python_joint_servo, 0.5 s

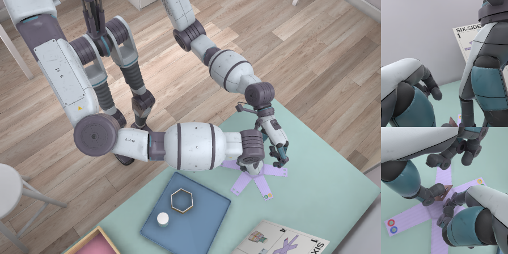R joints 66 13 -69 68 60 -82 37, 687 69 857, -57 -2 -82, 80 24 -55, 0, tips 44 96 117, 40 136 150, 7 50 80. L joints 23 13 -8 92 36 -40 2, 777 138 889, 39 -43 -81, -89 3 -45, 29, tips 25 -24 134, 25 -92 135, 9 -54 93. Torso joints 562. Base. Camera 853 -400 1932, -31 35 -88, 68 73 6
right.servo_j([1.151, 0.235, -1.207, 1.193, 1.047, -1.432, 0.650])
right.gripper.move(0.000)
right.move_thumb(0.044, 0.096, 0.117)
right.move_index(0.040, 0.136, 0.150)
right.move_middle(0.007, 0.050, 0.080)
left.servo_j([0.398, 0.220, -0.138, 1.613, 0.620, -0.694, 0.031])
left.gripper.move(0.029)
left.move_thumb(0.025, -0.024, 0.134)
left.move_index(0.025, -0.092, 0.135)
left.move_middle(0.009, -0.054, 0.093)
torso.move(0.562)
base.move(0.000, 0.000, 0.000)

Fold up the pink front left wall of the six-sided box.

right.servo_j([1.155, 0.221, -1.210, 1.160, 1.059, -1.443, 0.633])
right.move_thumb(0.045, 0.097, 0.117)
right.move_index(0.041, 0.140, 0.148)
left.servo_j([0.410, 0.232, -0.205, 1.550, 0.620, -0.605, 0.068])
left.move_thumb(0.025, -0.024, 0.133)
left.move_index(0.024, -0.092, 0.135)
